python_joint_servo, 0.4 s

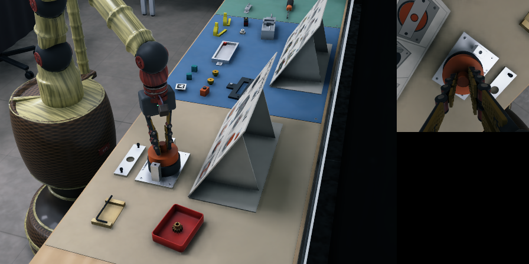R joints 18 14 23 80 0 61 -158, 625 -186 91, 4 -1 -100, -64 -77 -2, 22. Torso joints 22. Base. Camera 1268 -1045 933, -41 68 -60, 86 51 -2
arm.servo_j([0.308, 0.248, 0.393, 1.402, 0.008, 1.058, -2.760])
arm.gripper.move(0.022)
torso.move(0.022)
base.move(0.000, 0.000, 0.000)

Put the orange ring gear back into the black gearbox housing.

arm.servo_j([0.307, 0.285, 0.381, 1.369, 0.005, 1.104, -2.758])
arm.gripper.move(0.016)
